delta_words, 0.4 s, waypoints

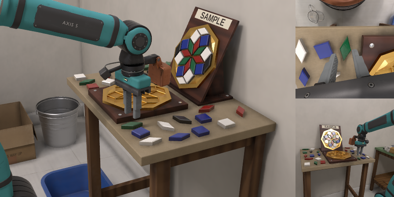R -38 525 1113, -1 100 0, -64 -1 77, 31. Camera 579, 1 40 92, 100 -1 0

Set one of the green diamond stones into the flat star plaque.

R left 1 down 33 away 1 ccw 2
